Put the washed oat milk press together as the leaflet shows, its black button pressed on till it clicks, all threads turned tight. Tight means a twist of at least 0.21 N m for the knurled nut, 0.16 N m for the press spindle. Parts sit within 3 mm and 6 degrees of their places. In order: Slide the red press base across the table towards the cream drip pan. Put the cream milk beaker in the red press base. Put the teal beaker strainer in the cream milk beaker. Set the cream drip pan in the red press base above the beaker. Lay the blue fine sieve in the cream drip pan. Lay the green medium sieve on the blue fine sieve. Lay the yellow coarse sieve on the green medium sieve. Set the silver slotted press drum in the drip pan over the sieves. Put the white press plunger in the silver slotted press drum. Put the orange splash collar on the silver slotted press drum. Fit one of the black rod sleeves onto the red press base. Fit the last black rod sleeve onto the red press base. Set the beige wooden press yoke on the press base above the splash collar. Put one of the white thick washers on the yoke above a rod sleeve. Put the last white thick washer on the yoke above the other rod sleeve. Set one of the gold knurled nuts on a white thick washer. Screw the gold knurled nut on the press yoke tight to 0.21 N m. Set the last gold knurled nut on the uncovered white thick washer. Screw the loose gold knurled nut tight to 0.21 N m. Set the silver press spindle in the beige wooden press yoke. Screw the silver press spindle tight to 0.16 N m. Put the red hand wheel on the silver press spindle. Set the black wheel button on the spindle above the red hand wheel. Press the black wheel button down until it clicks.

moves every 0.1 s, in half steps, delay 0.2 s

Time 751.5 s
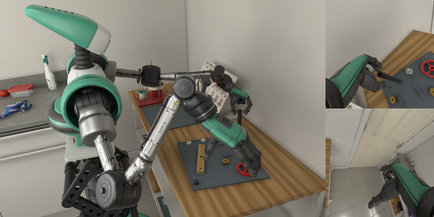C526 R538603383500600500591500459096t515488623i521606624m504606625r487607622l472604602e465622384 L584650530500600500400500493036t515479625i524427626m506428625r490460566l478461560e481608561

hold
Lt500495500i500506500
Lt500495500i500506500m500505500
Lt500495500i500506500
Lt500495500i500506500m500505500
Lt500496500i500506500m500505500
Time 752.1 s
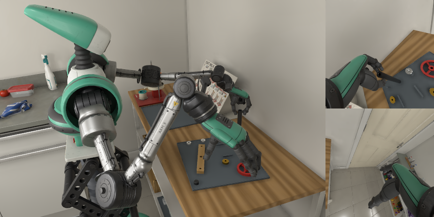C526 R538603383500600500591500459096t515488623i521606624m504606625r487607622l472604602e465622384 L584650530500600500400500493024t515473625i524434626m506433625r490460566l478461560e481608561

Lt500495500i500506500m500505500
Lt500500499i500501499m500505500
L499498498t500500499m500505500
L499496498t500493498i499505498m500501499
L500490500t501485496i499509498m500503498r500500498l501499498
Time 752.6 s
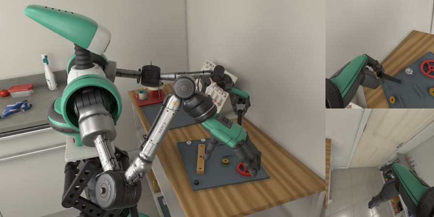C526 R538603383500600500591500459096t515488623i521606624m504606625r487607622l472604602e465622384 L584650530500600500400500494014t515469625i524441626m506440625r490460566l478461560e481608561

L498468501t501481495i498510498m500504497r500500497
L495444504t502483495m500506497l501499497
L485428525500498500500t503485496r500500497l501500497
L469428552500494500500t503484496i498510497m499507497r500500497
L455438580500492500500t503482494i498511496m499508496l500500498
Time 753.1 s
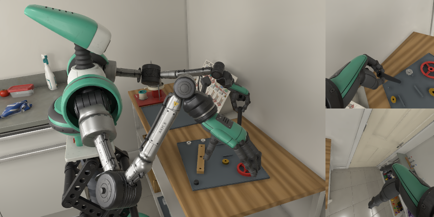C526 R538603383500600500591500459096t515488623i521606624m504606625r487607622l472604602e465622384 L584644530500600501400500493011t514467624i524442626m506440625r490460564l479460558e481606562

L446452593498490501500t503480493i497513495m499509496r500500497l500500498e468504592
L442460599498490501500t504479492l500500498
L442462599501490502500r500499497l500499498
L442464599501490502500r500499497l500499498
L442462599501488502500
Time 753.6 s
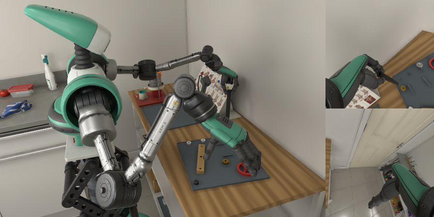C526 R538603383500600500591500459096t515488623i521606624m504606625r487607622l472604602e465622384 L573629549501600500401501486010t514467624i524442626m506441625r490460560l479460554e474606582

L443462601499488503500
L445460600498490501500t503480493r500499499l500499499
L447460599498490501500e450486558
L447460599501488502500
L451456600501488502500t504480493i497514495r499499499
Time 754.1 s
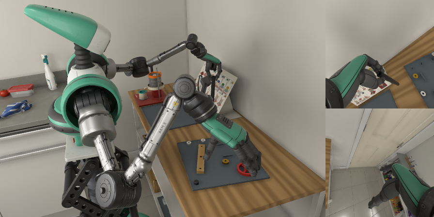C526 R538603383500600500591500459096t515488623i521606624m504606625r487607622l472604602e465622384 L558619574501600500403501477010t514467624i524442626m505441625r490459557l478459552e462606600

L453452599501490502500
L453450599500490500500
L453450599500490500500
L452452597500490500500
L452454597500488500500
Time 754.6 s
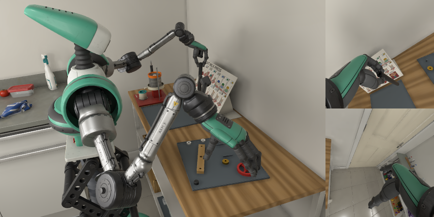C526 R538603383500600500591500459096t515488623i521606624m504606625r487607622l472604602e465622384 L546608600500600500405500468011t515467624i524442626m505441625r490458556l478458551e450602611

L448456597501488502500
L445458596500490500500e460474523
L441460596500490500500e455474523
L438464595500488500500
L435468594501488502500
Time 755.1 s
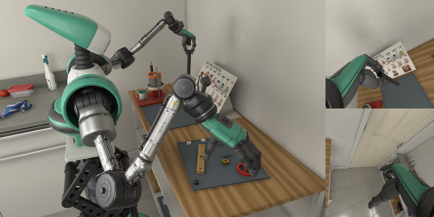C526 R538603383500600500591500459096t515488623i521606624m504606625r487607622l472604602e465622384 L533597625500600500409500459011t515467624i523442626m505441625r490458556l478458551e441596617

L434470592500490500500
L433472593500490500500
L430472592500490500500
L430474592500488500500
L430476592502488499500t503481494i498515494m500508497r500499500
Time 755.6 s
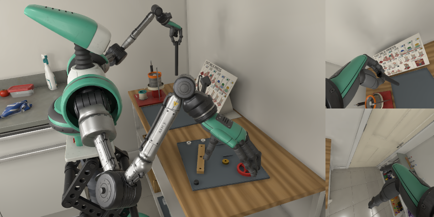C526 R538603383500600500591500459096t515488623i521606624m504606625r487607622l472604602e465622384 L516589650500600500413500450010t515467624i523442626m505441625r490458556l478458551e430592621

L430478592503490501500
L429478590501490502500
L430482587500490500500
L435484583500490500500
L443490572500490500500
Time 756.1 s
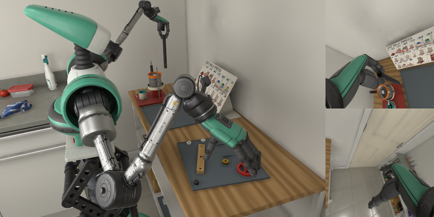C526 R538603383500600500591500459096t515488623i521606624m504606625r487607622l472604602e465622384 L498582674500600500419500442010t514467625i525443626m506441625r490457556l478458551e425587623

L454494559503492501500t504479493m500507497
L466500542503496501500
L479502527
L491502513
L497500503
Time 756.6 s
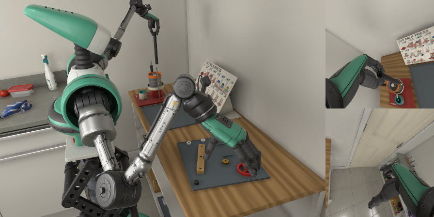C526 R538603383500600500591500459096t515488623i521606624m504606625r487607622l472604602e465622384 L484580691500600500423500436010t514467625i525443626m506441625r490457556l478458551e425581622

hold
hold
hold
L499500498
L499500494499498498500t505480493i496514494
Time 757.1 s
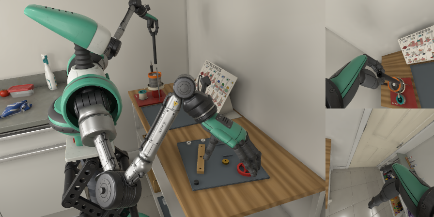C526 R538603383500600500591500459096t515488623i521606624m504606625r487607622l472604602e465622384 L483581693500600500423500436010t514467625i525443626m506441625r490457556l478458551e425580622

L499502489
L499502489498500496500
L499504489
L499504489
L499504489497500499500
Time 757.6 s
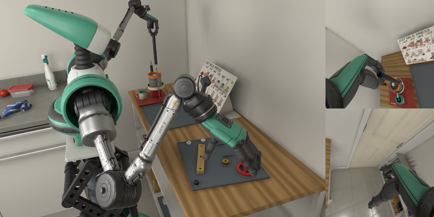C526 R538603383500600500591500459096t515488623i521606624m504606625r487607622l472604602e465622384 L483581691501600500423501436010t515467625i525444626m506441625r490457556l478458551e423582623

L500504491
L499504494
L498504496499500498500
L499504498e486502502
L499506498t505479493i495515494
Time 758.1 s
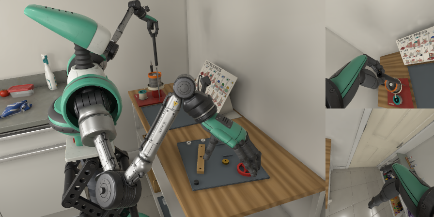C526 R538603383500600500591500459096t515488623i521606624m504606625r487607622l472604602e465622384 L483583689502600498423501436010t515467625i525444626m506441625r490457556l478458551e421585623

L499508498
L500510500
L500510500
L500510500
L500510500
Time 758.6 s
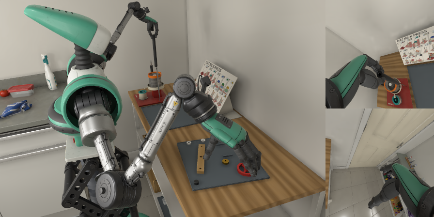C526 R538603383500600500591500459096t515488623i521606624m504606625r487607622l472604602e465622384 L483585688503600498423501436011t515468625i523442626m506442625r490457556l478458551e418585624

L500510500
L498510501
L498510501
L499510498
L499508498
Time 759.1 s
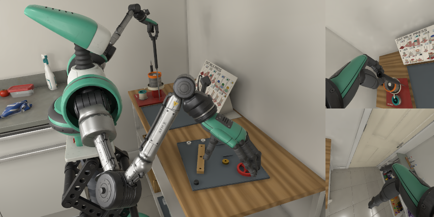C526 R538603383500600500591500459096t515488623i521606624m504606625r487607622l472604602e465622384 L483588688503600498423501436011t516468625i523442626m506442625r490457556l478458551e416587624

hold
Lt503480493i498516493m500506497
L500498500
hold
L500508500
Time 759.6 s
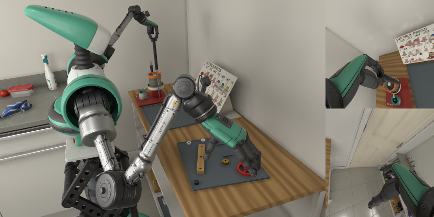C526 R538603383500600500591500459096t515488623i521606624m504606625r487607622l472604602e465622384 L483589688503600498423501436011t516468625i523442626m506442625r490457556l478458551e414588624

L500520500
L498540501
L500560500
L499576503
L499582503502500499500
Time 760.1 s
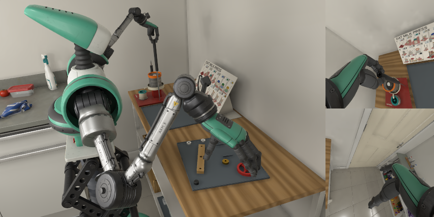C526 R538603383500600500591500459096t515488623i521606624m504606625r487607622l472604602e465622384 L483594688503600498423501436010t515468625i524443626m506442625r490457556l478458551e411589624

L499582503
L500582500
L501584502
L501584502
L500584504
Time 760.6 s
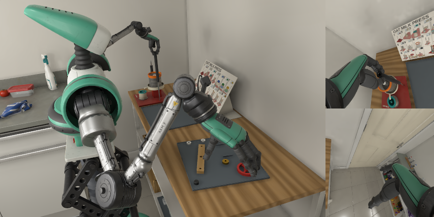C526 R538603383500600500591500459096t515488623i521606624m504606625r487607622l472604602e465622384 L483615688503600498423501436010t515468625i524443626m506442625r490457556l478458551e399588623

L500582504m500505498
L498578505
L498570505
L498560505
L498550505
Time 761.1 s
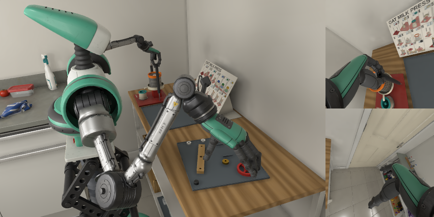C526 R538603383500600500591500459096t515488623i521606624m504606625r487607622l472604602e465622384 L483636688503600497423501436011t515468625i524443626m506442625r490457556l478458551e396587623

L499536507
L499524507
L498514505
hold
hold
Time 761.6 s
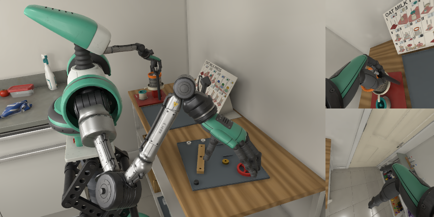C526 R538603383500600500591500459096t515488623i521606624m504606625r487607622l472604602e465622384 L483647688503600497423501436011t516469625i524443626m506443625r490457556l478458551e397588623

Lt501479493m500503499
Lt501480494i497514494
L500500504t500490498i498507498m500501500
L502500504t501500500i499500500m500500499
L501500502t501501500i499499500m500499500
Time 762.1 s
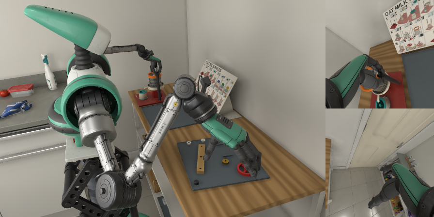C526 R538603383500600500591500459096t515488623i521606624m504606625r487607622l472604602e465622384 L483648688504600497423501436011t516468625i524443626m506442625r490457556l478458551e397588623

Lt501501500i500498500m500498500
L500482500t500501499i500498499m500498500
L500456500t500503500i500497500m500496500
L518438481500502500500t499508499i500489499m500491500r500500503l500500502
L543438454500508500500t499512499i500485500m500486500r500502506l501502505
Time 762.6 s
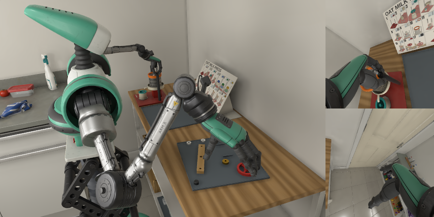C526 R538603383500600500591500459096t515488623i521606624m504606625r487607622l472604602e465622384 L483648688503600498423501436016t517471625i524440626m506440625r490457556l478458551e396588623

L561456426500512500500t499512499i500484499m500485500r500501504l500501503
L565476411500514500500t499507500i500490500r500502505l501502505
L560494400501516502500r500501504l501501504
L552504397501516502500m500498500r500502503l501501503
L544514394500516500500r500500502l500500502
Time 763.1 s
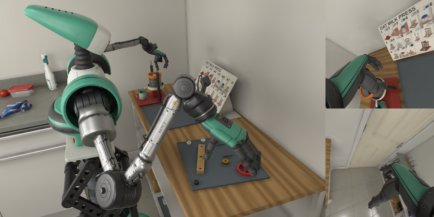C526 R538603383500600500591500459096t515488623i521606624m504606625r487607622l472604602e465622384 L493635675503600498419501442046t515484624i524423625m506424625r490458561l478460556e397588623

L539520394500514500500r500500502l500500501
L536524393500514500500
L536528391500516500500
L534530392498516501500
L530532394498514501500
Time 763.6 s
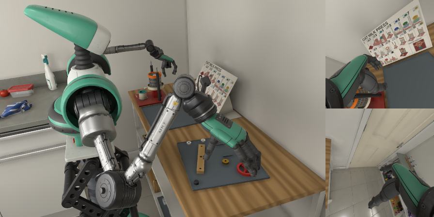C526 R538603383500600500591500459096t515488623i521606624m504606625r487607622l472604602e465622384 L505639648502600499412501453048t515485625i524422625m506422625r490460566l478461559e398589623

L528532394500514500500
L528534393500516500500e527530501
L528534393500516500500e535534499
L528536393501514502500e540540497
L525538392501514502500
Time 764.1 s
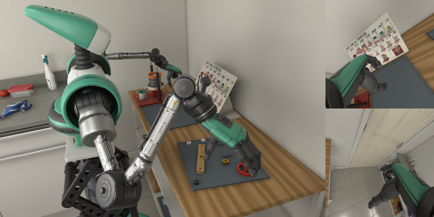C526 R538603383500600500591500459096t515488623i521606624m504606625r487607622l472604602e465622384 L513647620502600498406501466048t515485625i524422625m506422625r490460566l479461560e404596623

L525536392500516500500
L523538392500516500500
L523538392500514500500
L523538392500514500500
L523538392500516500500
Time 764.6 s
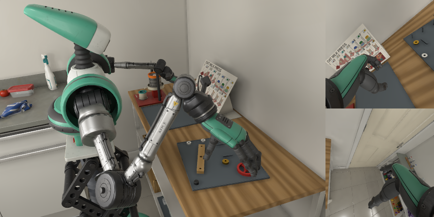C526 R538603383500600500591500459096t515488623i521606624m504606625r487607622l472604602e465622384 L519656592501600499402501479048t515485625i524422625m506422625r490460566l479461560e415608621

L524538394501516502500
L523538392501514502500
L523538392500514500500e560544457
L523538392502514499500e558540453
L523538392502516499500e557538447
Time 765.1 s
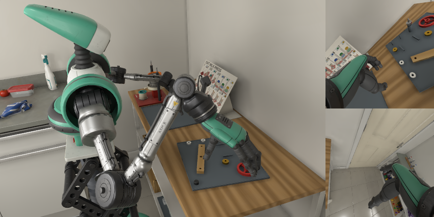C526 R538603383500600500591500459096t515488623i521606624m504606625r487607622l472604602e465622384 L525666564500600499400500492048t515485625i524422625m506422625r490460566l479461560e431622613

L520538391500516500500e553538443
L521540393500514500500e551534439
L521542393500514500500e549532435
L521542398499514498500e544526433
L518542401499514498500
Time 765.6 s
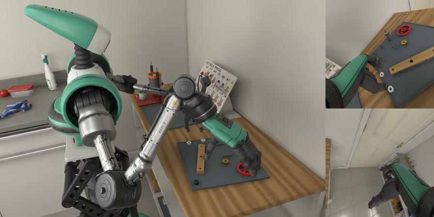C526 R538603383500600500591500459096t515488623i521606624m504606625r487607622l472604602e465622384 L531676536500600500400500505048t515485625i524422625m506422625r490460566l479461560e445632599

L515538418500512500500
L509534443500508500500
L504522472
L500510491
hold
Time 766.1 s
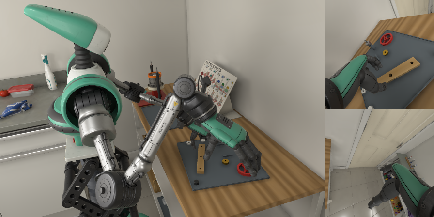C526 R538603383500600500591500459096t515488623i521606624m504606625r487607622l472604602e465622384 L535686514500600500401500516048t515485625i524422625m506422625r490460566l479461560e455637583

hold
hold
L499502498
L497514495
L494528492500502500500
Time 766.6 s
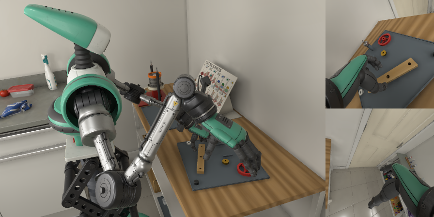C526 R538603383500600500591500459096t515488623i521606624m504606625r487607622l472604602e465622384 L535688513500600500401500516048t515485625i524422625m506422625r490460566l479461560e455638582

L495538494
L496538495
L497530499
L500518500
L500508500
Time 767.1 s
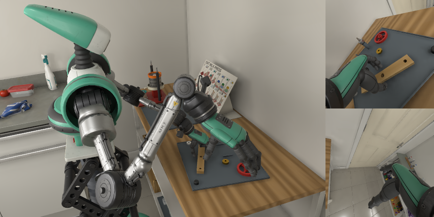C526 R538603383500600500591500459096t515488623i521606624m504606625r487607622l472604602e465622384 L534695511500600500401500517048t515485625i524422625m506422625r490460566l479461560e453640580

hold
hold
L497500499t500497500i499503500m500502500
L497502497t500491500i499508500m500508500
Lt500488500i500512500m500512500
Lt500488500i500512500m500512500
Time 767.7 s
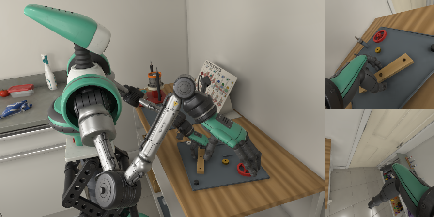C526 R538603383500600500591500459096t515488623i521606624m504606625r487607622l472604602e465622384 L534697511500600500401500517046t515484625i524423625m506423625r490460566l479461560e453641579

Lt500494499i500505500m500505500
Lt501491497i499502499m500501498r500500499l500500499
Lt502480493i499506497m500505496r500500497l501500497
Lt503473490i498510496m499510495
Lt503476492i499511497r500500497
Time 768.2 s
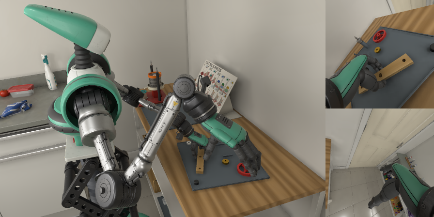C526 R538603383500600500591500459096t515488623i521606624m504606625r487607622l472604602e465622384 L534697511500600500401500517029t515475624i524432625m506432625r490460566l478461559e453641579

Lt502476492i498515496m499514496r500500497l501500497
hold
L500498500m500513496r500500497
L500496500t502475492i499514496r500499497l500500498
L499490503
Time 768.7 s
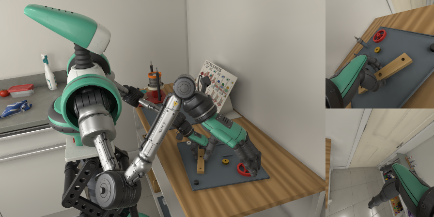C526 R538603383500600500591500459096t515488623i521606624m504606625r487607622l472604602e465622384 L534697511500600500401500517026t515473624i523432625m506432625r490460561l479461555e453641579

L497474512
L490458527500498500500r500499498l500499498e497484532
L483448554500496500500
L476444582500494500500
L475444598500494500500r499499499l500499499
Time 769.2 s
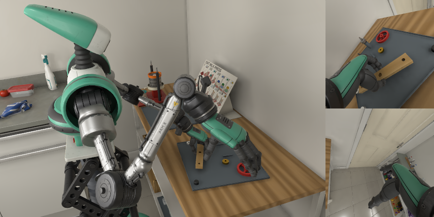C526 R538603383500600500591500459096t515488623i521606624m504606625r487607622l472604602e465622384 L533691514500600500401500516026t515474624i524432625m506432625r490459558l479460552e452640582

L474448600500494500500
L476450601500492500500
L478450600501492502500e454456567
L481450601501492502500e454450563
L481450601500494500500e450448558
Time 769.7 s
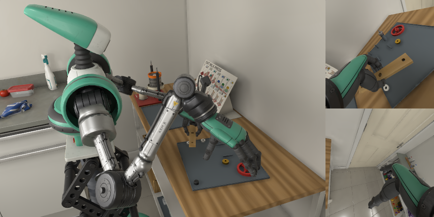C526 R538603383500600500591500459096t515488623i521606624m504606625r487607622l472604602e465622384 L526678539501600500401501510026t515474624i524432625m506432625r490458556l478459551e442633601

L482452603500494500500e445448552
L482452603500492500500e446448545
L481452601500492500500e445446539
L481454601501492502500e445446534
L481454601501494502500e445444530
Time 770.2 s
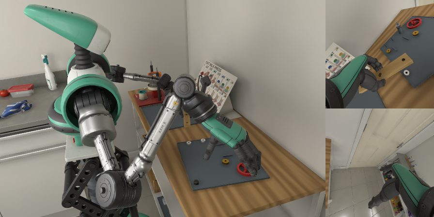C526 R538603383500600500591500459096t515488623i521606624m504606625r487607622l472604602e465622384 L522666565501600500400501504026t515474624i524432625m506432625r490458556l478459551e428619615

L482454603500494500500e447444524
L482452603500492500500e449444519
L481452601500492500500
L481454601500492500500
L481456601500492500500
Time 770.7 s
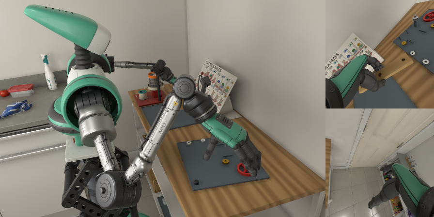C526 R538603383500600500591500459096t515488623i521606624m504606625r487607622l472604602e465622384 L517654592500600500400500497026t515474624i524432625m506432625r490458556l478459551e414605622

L479456602498492501500
L479456602500494500500
L477456603500494500500
L477456603500492500500
L476458601500492500500
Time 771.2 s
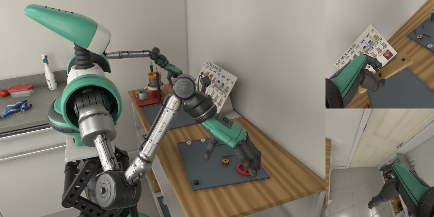C526 R538603383500600500591500459096t515488623i521606624m504606625r487607622l472604602e465622384 L512643618500600500400500491026t515474624i524432625m506432625r490458556l478459551e403594624

L476458601500492500500
L473460603501492502500
L470462602500492500500
L467464601500494500500
L465464602502494499500
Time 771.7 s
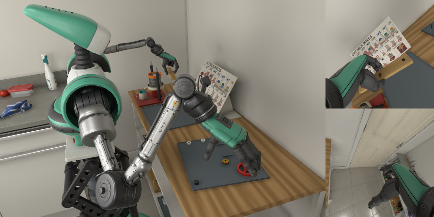C526 R538603383500600500591500459096t515488623i521606624m504606625r487607622l472604602e465622384 L505633645500600500401500484026t515474624i524432625m506432625r490458556l478459551e399589623

L463468601500492500500
L460472600500492500500
L456474595501492502500
L456480586501494502500
L463486568
